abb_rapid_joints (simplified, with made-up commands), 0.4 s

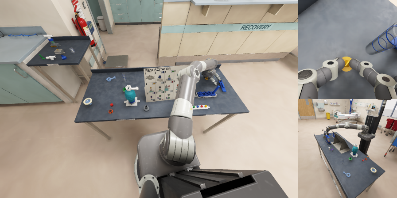R joints 24 77 -51 50 41 43 74, 662 -644 28, 24 -49 -84, -86 -51 6, 7, tips 0 -17 175, 30 110 169, 0 14 178, -30 109 169. Torso joints 684. Base. Camera 10 141 782, 55 -12 -82, -21 -98 0
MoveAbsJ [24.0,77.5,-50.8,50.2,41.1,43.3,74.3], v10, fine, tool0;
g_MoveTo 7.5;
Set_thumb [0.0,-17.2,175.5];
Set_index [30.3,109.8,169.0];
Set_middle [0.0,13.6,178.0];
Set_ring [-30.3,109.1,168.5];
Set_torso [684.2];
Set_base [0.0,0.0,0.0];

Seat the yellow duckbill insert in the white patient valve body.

MoveAbsJ [22.8,74.5,-53.9,51.0,40.9,47.7,72.3], v150, fine, tool0;
g_MoveTo 0.0;
Set_thumb [0.0,-10.9,173.2];
Set_index [30.3,100.5,174.0];
Set_middle [0.0,2.0,173.6];
Set_ring [-30.3,97.2,175.3];
Set_torso [683.2];
